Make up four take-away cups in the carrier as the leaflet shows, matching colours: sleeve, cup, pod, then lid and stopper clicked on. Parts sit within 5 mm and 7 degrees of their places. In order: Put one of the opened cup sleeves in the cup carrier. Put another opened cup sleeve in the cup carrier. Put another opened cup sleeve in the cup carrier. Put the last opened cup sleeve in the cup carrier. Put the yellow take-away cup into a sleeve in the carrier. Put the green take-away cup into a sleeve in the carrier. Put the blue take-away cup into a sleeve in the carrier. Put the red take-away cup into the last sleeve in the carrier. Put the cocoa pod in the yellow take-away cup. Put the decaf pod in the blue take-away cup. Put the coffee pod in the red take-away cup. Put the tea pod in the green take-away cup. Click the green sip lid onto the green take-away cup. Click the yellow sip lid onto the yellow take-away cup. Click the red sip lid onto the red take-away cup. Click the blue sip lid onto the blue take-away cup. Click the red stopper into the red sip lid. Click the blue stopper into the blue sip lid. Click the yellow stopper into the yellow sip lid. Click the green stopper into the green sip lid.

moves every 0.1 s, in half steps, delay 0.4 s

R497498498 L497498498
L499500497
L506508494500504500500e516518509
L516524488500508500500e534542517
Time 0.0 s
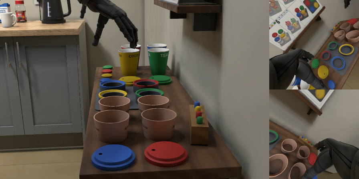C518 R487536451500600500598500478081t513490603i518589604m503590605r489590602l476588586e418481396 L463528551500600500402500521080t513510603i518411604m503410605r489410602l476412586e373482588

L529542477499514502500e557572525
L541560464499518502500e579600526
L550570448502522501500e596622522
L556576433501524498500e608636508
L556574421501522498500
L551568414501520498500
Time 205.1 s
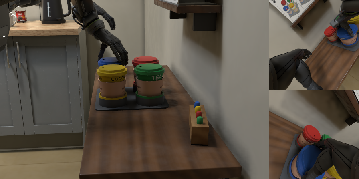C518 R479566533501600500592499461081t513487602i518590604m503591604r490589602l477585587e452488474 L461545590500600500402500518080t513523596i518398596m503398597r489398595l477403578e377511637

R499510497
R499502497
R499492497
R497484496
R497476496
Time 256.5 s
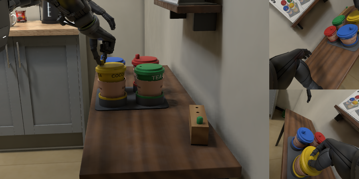C518 R473558501503600502565496576004t513526604i515548606m505537553r491536547l481535542e441493412 L461545590500600500402500518080t513523596i518398596m503398597r489398595l477403578e377512637

R499502497500494500500i502486495
R502504497501490498500
R504508497501488498500
R502512497500490500500t501509497i501490496
R501510498t500503499i500496499
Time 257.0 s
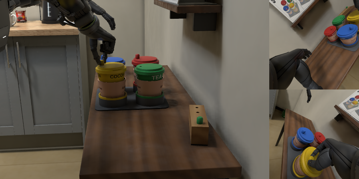C518 R473558501503600502565496576004t513526604i514548606m505537552r491536547l481535542e441493412 L461545590500600500402500518080t513523596i518398596m503398597r489398595l477403578e377512637

R498506499500496500500t500499500i500501500
Rt500499500
Rt500498500i500502500
Rt500498500i500503500
Rt500495500i500507499m500500501r500499501l500500501
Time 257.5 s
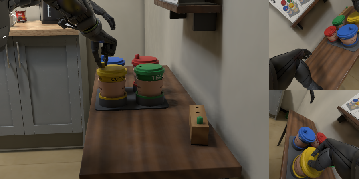C518 R474560501503600502560496580005t513525604i513549606m505537552r491536547l481535542e441494412 L461545590500600500402500518080t513523596i518398596m503398597r489398595l477403578e377512637

Rt500494500i500509499m500500502l501498502
Rt499497500i499506499m500500505r500498505l500499503
Rt499500500m500500505r500499504l501499505
Rt499502500m500500505l501499505
Rt500502500r501499503l501500503
Rr501499503
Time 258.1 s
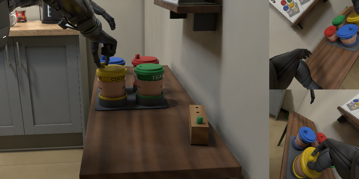C518 R474560501503600503559496580014t513520604i513555605m505537553r491535547l481535543e441494412 L461545590500600500402500518080t513523596i518398596m503398597r489398595l477403578e377512637

Rm500500502l500500502
Rr500500502l500500501
Rm500500502
Rl500500501
R499492497m500500501
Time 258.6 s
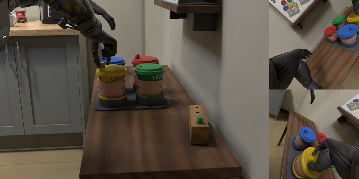C518 R474560501503600503559496580015t513520604i512558605m506537559r492533553l482533548e441494412 L461545590500600500402500518080t513523596i518398596m503398597r489398595l477403578e377512637

R498482499m500500501
R504470493500502500500
R512462484500508500500e486478492
R530464464500514500500e480482482
R549476445500522500500e478494474
R567494425500528500500t500498500i500502500e476508468
R580510412500536500500e479518468
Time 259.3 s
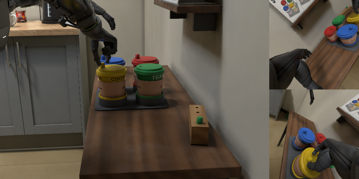C518 R474558501503600503559496580014t513521604i512558605m506537562r492533555l482533550e441493411 L461545590500600500402500518080t513523596i518398596m503398597r489398595l477403578e377512637

R585518406500540500500e482520471
R587524402501544498500e488522477
R587526402501544498500e493522484
R588528400501546498500e497520489
R590530401498546499500
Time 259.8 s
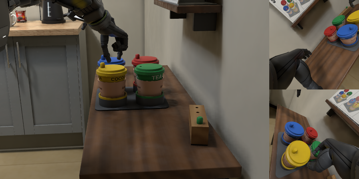C518 R485554490503600502572496570016t513519604i512560605m506537562r492533555l482533550e436492406 L461545590500600500402500518080t513523596i518398596m503398597r489398595l477403578e377512637

R590530401498548499500
R589530403499546497500
R589530403499546497500
R587530402499542497500
R589530403499540497500
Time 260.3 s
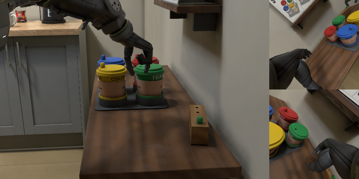C518 R504559469504600502590496543017t512519604i512560605m506537562r492533555l482533550e434496402 L461545590500600500402500518080t513523596i518398596m503398597r489398595l477403578e377512637

R587530407499536497500
R582530411499532497500
R570524425499524497500
R554518441499516497500
R533512461499510497500
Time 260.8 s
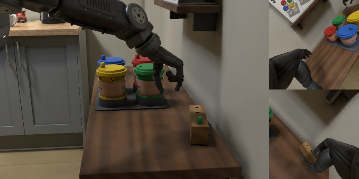C518 R523566448504600501599496513017t512519604i512560605m506537562r492533555l482533550e438501404 L461545590500600500402500518080t513523596i518398596m503398597r489398595l477403578e377512637

R515506481
hold
hold
hold
hold
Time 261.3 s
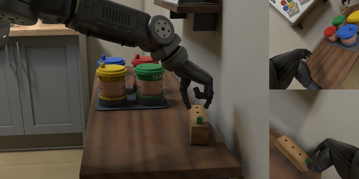C518 R537571433504600500600496496017t512519604i512560605m506537562r492533555l482533550e443507410 L461545590500600500402500518080t513523596i518398596m503398597r489398595l477403578e376512637

hold
hold
R499498502
hold
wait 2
R497514498
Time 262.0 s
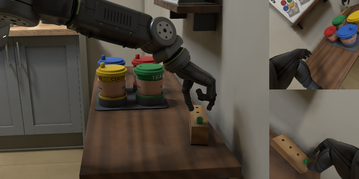C518 R538571433505600500600495495017t512519604i512560605m506537562r492533555l482533550e443507410 L461545590500600500402500518080t513523596i518398596m503398597r489398595l477403578e376512637

R497528498500502500500
R497538498e509510512
R498536499e508512511
R498524499e507510508
Re504508505
hold
Rt500503500i500498500
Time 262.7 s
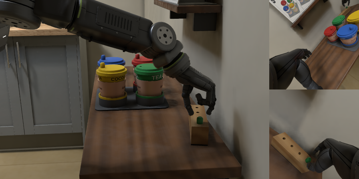C518 R538575433505600500600495495017t512519604i512560605m506537562r492533555l482533550e444508411 L461545590500600500402500518080t513523596i518398596m503398597r489398595l477403578e376512637

Rt500505500i500496500
Ri500496500
Rt500504500i500496500
Rt500504500i500496500
Ri500496500
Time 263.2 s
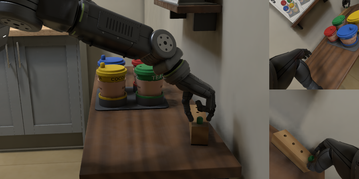C518 R538578432505600500600495494017t513519604i513560605m506537562r492533555l482533550e445509412 L461545590500600500402500518080t513523596i518398596m503398597r489398595l477403578e376511637

Rt500503500i500495500
Rt500503500i501495500
Rt500504500i501495500
Rt500502499i500498499
Rt501506498i501494498m500500499r500501499l500500499
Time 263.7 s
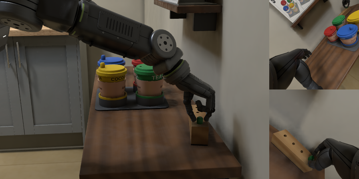C518 R538578432505600500600495494007t513526604i513554605m506537562r492533555l482533550e445509412 L461545590500600500402500518080t513523596i518398596m503398597r489398595l477403578e376511637

Rt501511496i502489496m500500497r500500497l501500498
hold
Rt501511497i502489496m500500497r500500498l501500498
Rm500500497r500500498l500500498
Ri501489496r500500498l500500498
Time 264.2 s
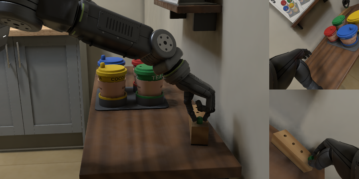C518 R538578432505600500600495494005t513527604i513551606m506537562r492533555l482533550e445509412 L461545590500600500402500518080t513523596i518398596m503398597r489398595l477403578e376511637

Rm500500497r500500498l500500498
hold
Rm500500498r500500498l500500498
R497492501m500500498r500500498
R497480501
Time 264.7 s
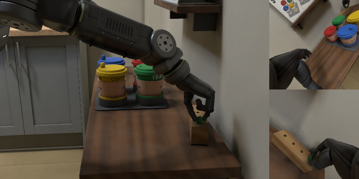C518 R538578432505600500600495494004t513528604i514550605m506537557r492534551l482533547e445509412 L461545590500600500402500518080t513523596i518398596m503398597r489398595l477403578e376511637

R498460499m500500498r499501499l500501498
R497438498
R493424508
R485422522500498500500
R474428545500496500500m500501499r500501499l500501499
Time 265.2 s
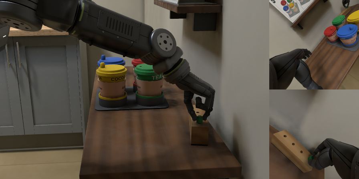C518 R538577433505600500600495494004t513528604i513550605m506537554r492533549l482533545e445509412 L461545590500600500402500518080t513523596i518398596m503398597r489398595l477403578e376511637

R459438573500494500500
R445448598500492500500e493456505
R437454612499492502500
R433460618499492502500
R431464622501492503500
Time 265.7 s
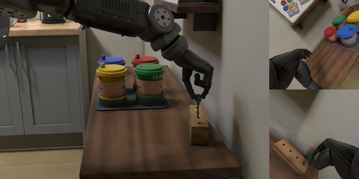C518 R536564436506600500600494495004t513528604i513550605m506537553r491534548l482534543e442502409 L461545590500600500402500518080t513523596i518398596m503398597r489398595l477403578e376511637

R431466622502490501500
R433466623502490501500
R434466621502490501500
R435468615e517464551
R444472599500494500500
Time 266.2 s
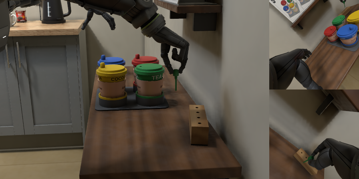C518 R524554458506600499600494501004t513528604i513550605m506538552r492535547l482535542e441494411 L461545590500600500402500518080t513523596i518398596m503398597r489398595l477403578e377512637

R455478576
R471484548
R484492525501498503500
hold
hold
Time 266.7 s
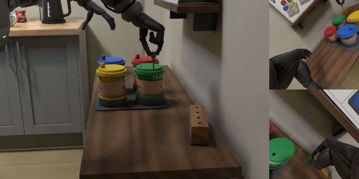C518 R511547483506600500600494506004t513528604i513550605m506538552r492535547l482535542e444487420 L461545590500600500402500518080t513523596i518398596m503398597r489398595l477403578e377512637

hold
hold
hold
hold
R498498495
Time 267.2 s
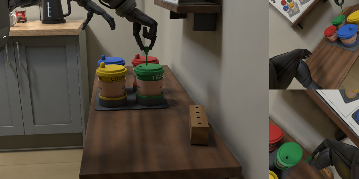C518 R508545490505600500600495508004t513528604i513550605m506538552r492535547l482535542e445485423 L461545590500600500402500518080t513523596i518398596m503398597r489398595l477403578e377512637

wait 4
R494496510
R490494526
R481490549
R475492564
R474502566
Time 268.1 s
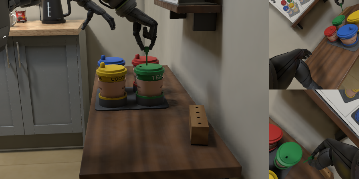C518 R508545489505600500600495508004t513528604i513550605m506538552r492535547l482535542e445485423 L461545590500600500402500518080t513523596i518398596m503398597r489398595l477403578e377512637

R479518554
R486528533
R492530514
R496526503
R499520497
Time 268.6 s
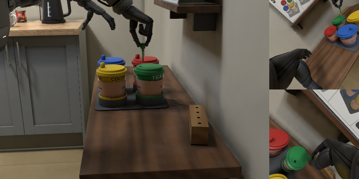C518 R505544499505600500600495508004t513528604i513550605m506538552r492535547l482535542e447483430 L461545590500600500402500518080t513523596i518398596m503398597r489398595l477403578e377512637

R499512497
hold
hold
hold
R497518498t502515495i502487496m500499501r500501500l500500501
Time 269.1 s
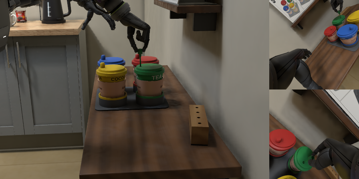C518 R503550504505600500600495508004t513528604i513550605m506538552r492535547l482535542e450485434 L461545590500600500402500518080t513523596i518398596m503398597r489398595l477403578e377512637

R498536499t503524489i504478490e508512507
R498548499t504530485i506472485
R499546497
R499538497i506470483
R497528498
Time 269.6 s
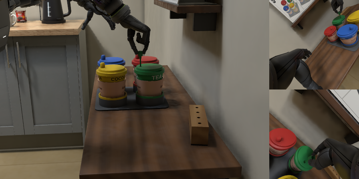C518 R503552504505600500600495508003t513528604i513550605m506538553r492536547l481535543e450486434 L461545590500600500402500518080t513523596i518398596m503398597r489398595l477403578e377512637

R497520498
R497522496
hold
hold
R501510498
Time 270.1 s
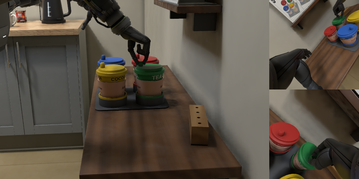C518 R503560504505600500600495508002t513529604i513550605m506537553r492536547l481535543e452490435 L461545590500600500402500518080t513523596i518398596m503398597r489398595l477403578e377511637

R501504498
R499498497
R499496497
hold
hold
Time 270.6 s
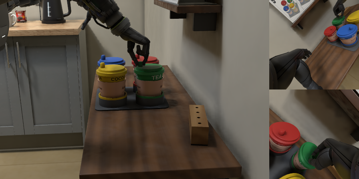C518 R503560504505600500600495508002t513529603i513550605m506537553r492536547l481535543e452490435 L460545590500600500402500518080t513523596i518398596m503398597r489398595l477403578e377511637

hold
R497496498t502524489i505475488m500501499l500500499
R498494499t502521492i504478491
R498490499t501518493i503481492
R498486499t501516494i503482493
Rt501515495i500484494
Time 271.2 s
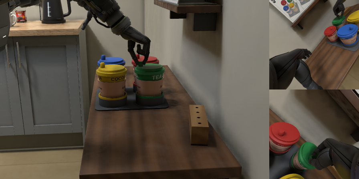C518 R503560504505600500600495508002t513529604i513550605m506537553r492536547l481535543e452490435 L461545590500600500402500518080t513523596i518398596m503398597r489398595l477403578e377512637

Rt505513496i495486494
Rt507509498i499491497
Rt506505499i499495498m500500501l501500501
R497498496m500499502r500500501
Rt502507498i501495498l501499502
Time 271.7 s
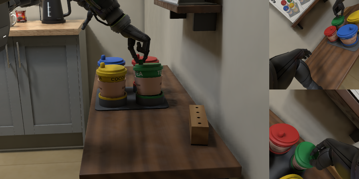C518 R503558504505600500600495508002t509529603i515550606m506538552r492536547l481535542e451489435 L461545590500600500402500518080t513523596i518398596m503398597r489398595l477403578e376512637

Rm499499502r500499502
hold
hold
R499500497500494500500
R499502497500490500500t499506498i501493498
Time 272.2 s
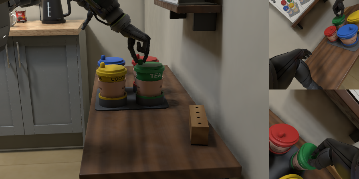C518 R503558504505600500600495508004t515528604i513551605m506537554r492536548l482535543e451489435 L461545590500600500402500518080t513523596i518398596m503398597r489398595l477403578e376512637

R499502497500484500500t499507498i501492498r500500499
R498504495500480500500
R498508495501482498500
R498510495501486498500t500505498i501494498
R499508497t500502499i500498499
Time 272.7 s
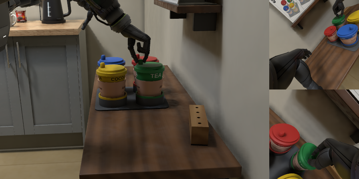C518 R503558504504600500599496511004t515528604i513551605m505537555r492535549l482534544e451489434 L461545590500600500402500518080t513523596i518398596m503398597r489398595l477403578e376512637

R498504499t500499500i500501500
Rt500499500i500502500
Rt500498500i500502500
Rt501498500i500503500
Rt500495500i500505500m500500501r500500501l500500501
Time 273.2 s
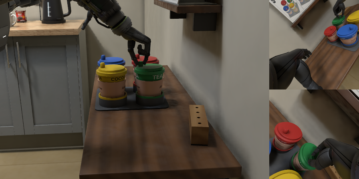C518 R503560503505600501598495521004t514528604i513551605m505537555r492535549l482534544e451490431 L461545590500600500402500518080t513523596i518398596m503398597r489398595l477403578e376512637

Rm500499503r500498502l500499502
Rt499497500m500498504r500498503l501498503
Rr500498503
Rt499499500m500499503r500500502l501499502
Rr500500502
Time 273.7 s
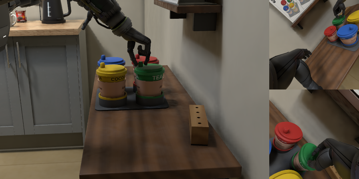C518 R503560503505600501597495522011t514524604i513556605m505537555r492535549l482534545e451491431 L461545590500600500402500518080t513523596i518398596m503398597r489398595l477403578e377512637

Rl500500501
Rm500501501r500500502l500500501
Rl500500501
Rm500501501
Rm500501501r500501501
R499492497m500501501l500501501
R497482496m500501501
R495468493
R489456482
R479454460499498502500
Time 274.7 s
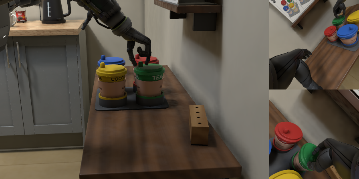C518 R503560503505600501597495522013t513521604i513558605m505536561r492533555l482532549e451491431 L461545590500600500402500518080t513523596i518398596m503398597r489398595l477403578e376512637

R468456434499496502500e459474434
R457466409501494503500e446482412
R450474394501494503500
R444482383500492504500
R443486381498492503500
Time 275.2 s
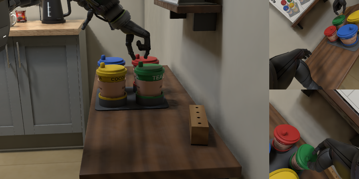C518 R502554501505600501597495522014t513521604i513558605m505537562r492534555l482533550e449488428 L461545590500600500402500518080t513523596i518398596m503398597r489398595l477403578e376512637

R443488381498492503500
R442490383498492503500e404554393
R442490383500492504500
R441492380498492503500
R444490383498494503500
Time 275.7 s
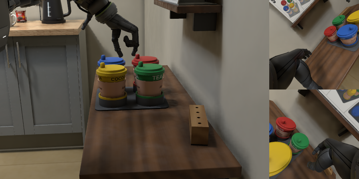C518 R493548482504600501596496526014t513521604i513558605m505537562r492534555l482533550e434487407 L461545590500600500402500518080t513523596i518398596m503398597r489398595l477403578e376512637

R446492392498494503500
R455492408
R466496430
R478498453498498503500
R487498474
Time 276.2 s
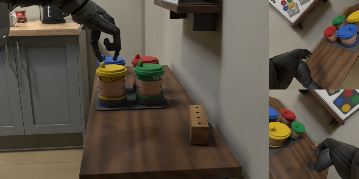C518 R480546455502600501595497532014t513521604i513558605m505537562r492534555l482533550e412500386 L461545590500600500402500518080t513523596i518398596m503398597r489398595l477403578e377512637

R494498490
hold
hold
hold
hold
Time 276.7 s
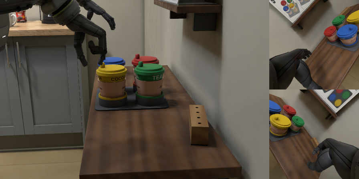C518 R474545441501600500594499534014t513521604i513558605m505537562r492534555l482533550e398511380 L461545590500600500402500518080t513523596i518398596m503398597r489398595l477403578e377512637

hold
hold
hold
hold
hold
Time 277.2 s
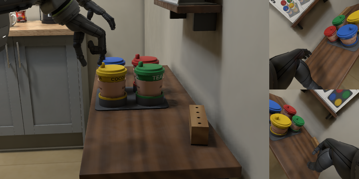C518 R473545441500600500594500534014t513521604i513558605m505537562r492534555l482533550e398511380 L461545590500600500402500518080t513523596i518398596m503398597r489398595l477403578e377512637

hold
hold
hold
hold
hold
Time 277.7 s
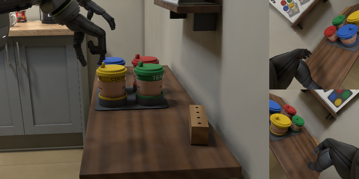C518 R473545441500600500594500534014t513521604i513558605m505537562r492534555l482533550e398511380 L461545590500600500402500518080t513523596i518398596m503398597r489398595l477403578e377512637

done
